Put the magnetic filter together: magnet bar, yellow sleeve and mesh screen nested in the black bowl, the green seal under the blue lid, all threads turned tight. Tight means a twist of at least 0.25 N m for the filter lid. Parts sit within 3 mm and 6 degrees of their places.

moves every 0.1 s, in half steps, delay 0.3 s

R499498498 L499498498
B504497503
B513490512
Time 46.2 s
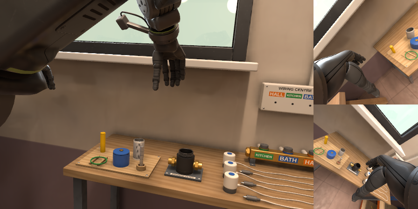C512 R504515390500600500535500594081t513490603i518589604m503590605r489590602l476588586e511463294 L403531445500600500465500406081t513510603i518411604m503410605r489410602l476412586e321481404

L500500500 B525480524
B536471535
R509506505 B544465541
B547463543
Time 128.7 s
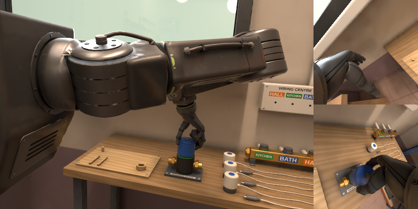C512 R528570437471596499596529506055t510507604i520575606m505574605r492535548l481535543e546494373 L406531467500600500485500401081t513510603i518411604m503410605r489410602l476412586e334480410

R499496498499612498500
R502498499500574500500e478488523
R502498499
hold
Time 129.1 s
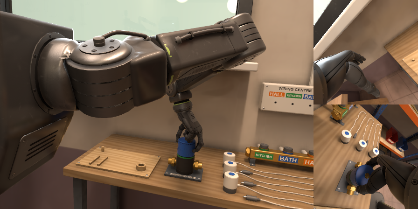C512 R528571437480596519571528436055t511507604i520575606m505574605r492536547l481535543e540488381 L406531467500600500485500401081t513510603i518411604m503410605r489410602l476412586e334480410

hold
hold
hold
R502498499500496500500t503509500i500495500m500495500
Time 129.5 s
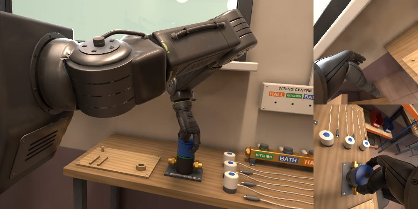C512 R528571437485596523554528420055t511508604i520575606m505575605r492536547l481535543e538487382 L406531467500600500485500401081t513510603i518411604m503410605r489410602l476412586e334480410

Rt501500500i500499500m500499500
R504498498500492500500t500499500i500501500m500501500
R504498498501488502500t500499500i500502500m500502500
R502498499500470500500t500499500i500502500m500502500
R502498499500448500500t501498500i500503500m500503500
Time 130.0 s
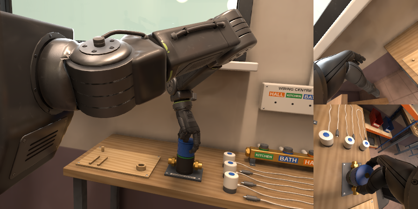C512 R528571437485596523554527421057t511506604i520576605m505575605r492536547l481535543e538487382 L406531467500600500485500401081t513510603i518411604m503410605r489410602l476412586e334480410

R503498501500412500500t501489500i500507500m500507500r500500502l500499503
R503498501500382500500t501490500r500499503e517494475
R502498504500360500500t501494500i500502500m501503500r500498506l501498505
R499498503500350500500t501500500i500498500r500500504l500500503e536512453
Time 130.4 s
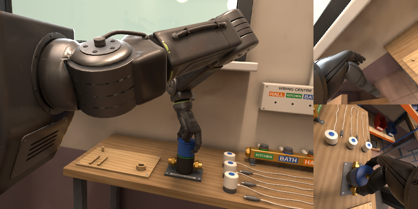C512 R528570438481596520567528431063t511503604i520579606m505579605r492536547l481535543e539487381 L406531467500600500485500401081t513510603i518411604m503410605r489410602l476412586e334480410

R497498503500346500500r500500502l500500502e548538441
R496500502500346500500r500500502l500500501e554560431
R497500503500346500500l500500501e552570430
R498498501502346499500i500501500e543566434
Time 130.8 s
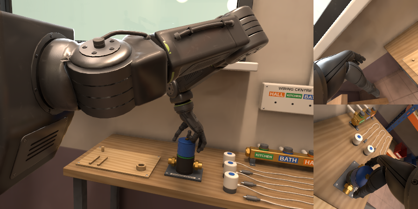C512 R528570438472596501596528496075t512496604i520582606m506583605r492535552l482534548e544488374 L406531467500600500485500401081t513510603i518411604m503410605r489410602l476412586e334480410

R498498501503346501500r500500502l501499502
R497498499503346501500
R496498500503346501500
R496498500501346502500
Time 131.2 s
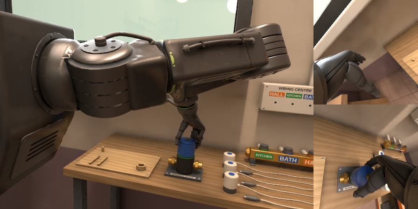C512 R528571438480596479566529569074t512496604i520583605m506583605r492534554l481534549e552498363 L406531467500600500485500401081t513510603i518411604m503410605r489410602l476412586e334480410

R496498500501346502500
R495498498501346502500e494510520
R495498498503344501500
R494496496503344501500
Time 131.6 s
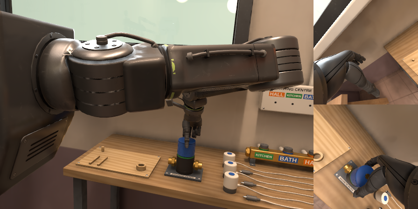C512 R528571437502596471492529595075t512496604i520583605m506583605r492534556l482533550e553501360 L406531467500600500485500401081t513510603i518411604m503410605r489410602l476412586e334480410

R496498495503344501500e480508549
R495498494501344502500
R498498495501344502500e471500562
R497498493501344502500e466488566
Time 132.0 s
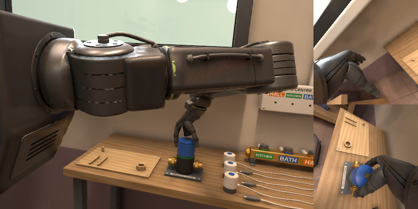C512 R528570437523596482423529557075t512496604i520583605m506583605r492534556l482533550e552503365 L406531467500600500485500401081t513510603i518411604m503410605r489410602l476412586e334480410

R499498494500344500500e462474566
R499496494500344500500e455450565
R502496495500344500500e448434564
R505496496499348498500e445430558
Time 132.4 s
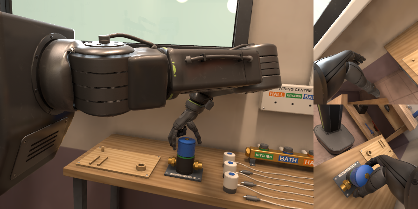C512 R528571437527596506406528479075t512496604i520583605m506583605r492534556l482533550e547502373 L406531467500600500485500401081t513510603i518411604m503410605r489410602l476412586e334480410

R506496495499366498500e452438544
R505496496499388498500e465458529
R505496496499426498500
R501498497
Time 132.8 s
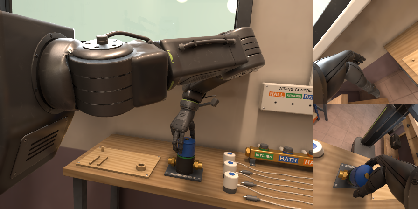C512 R528571438513596525453528416075t512496604i520583605m506583605r492534556l482533550e540492382 L406531467500600500485500401081t513510603i518411604m503410605r489410602l476412586e334480410

hold
hold
R499498498500500500500
hold
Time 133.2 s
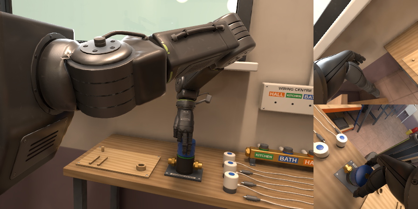C512 R528570437503596528491528404075t512496604i520583605m506583605r492534556l482533550e538489383 L406531467500600500485500401081t513510603i518411604m503410605r489410602l476412586e334480410

Rt500505500i500496500m500495500
R499500498500502500500
R499500498500504500500t500504500i500496500m500495500
R499500498500506500500t500504500i500496500m500495500
R499498498500506500500t500504500i500496500m500495500
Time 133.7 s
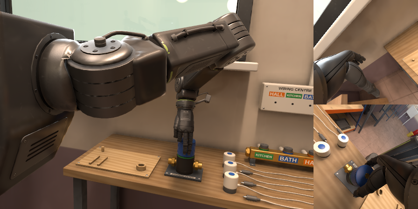C512 R528570437503596528491528404069t512499605i520580606m506580605r492534556l482533550e538489383 L406531467500600500485500401081t513510603i518411604m503410605r489410602l476412586e334480410

R499498498500508500500t500504500i500496500m500499500
R499498498500512500500t500504500i500501500m500501500
R499498498500516500500t500504500
R497498499500528500500t501510500i500495500m500494499r500500499l500500499
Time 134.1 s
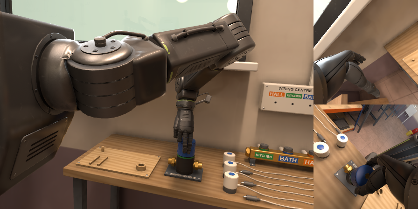C512 R528570437504596527489528405060t513504605i520576605m506576605r492534556l482533550e538489383 L406531467500600500485500401081t513510603i518411604m503410605r489410602l476412586e334480410

R497498499500544500500t502521498i500488500m499488499r500500497l500500498e500502500
R497498499500572500500t503530495i499483500m499484498
R496498500502602499500l501500498
R496500500502628499500t503530494i498483499m500483498r500500498l501500498e529524471
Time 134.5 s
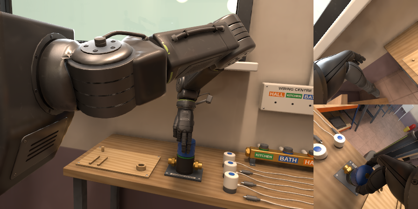C512 R528570438507596527479527406057t512507605i520576605m506576605r492534555l482533550e538489383 L406531467500600500485500401081t513510603i518411604m503410605r489410602l476412586e334480410

R496500500502642499500m500483497r500500498e542538457
R496500502502648499500m500484497r500500498l500500498e547544448
R496500502502650499500e548546441
R497500503502652499500r500500498l500500498e543538436
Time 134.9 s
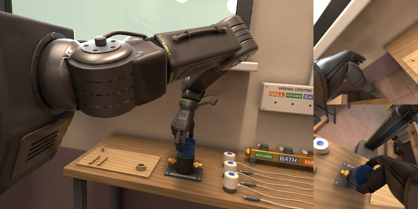C512 R528570438520596519433528431054t513508605i520575606m505574605r492534552l483533547e541492380 L406531467500600500485500401081t513510603i518411604m503410605r489410602l476412586e334480410

R499498503502652499500e539532436
R500498504502652499500i499484499m500485498r500500498l500501498
R500498504501650497500e526516446
R502498504501650497500
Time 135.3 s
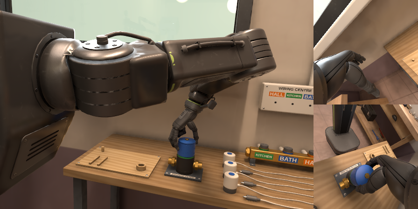C512 R528571437528596498404528503054t512507605i520574606m505574605r492534550l482533545e549498370 L406531467500600500485500401081t513510603i518411604m503410605r489410602l476412586e334480410

R501500502501650497500t502531494r499501499l500501499
R501500502502650499500e510504473
R501500502502650499500
R503500501500652500500
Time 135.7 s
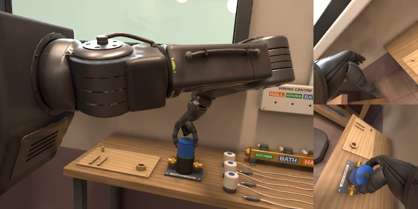C512 R528571437518596478437528573054t512508605i521575605m506574605r492534548l482534543e553500362 L406531467500600500485500401081t513510603i518411604m503410605r489410602l476412586e334480410

R503498501499652498500r500501499l500501500
R504498500497652499500
R504500498497652499500e481488546
R504500498497652499500e478480552
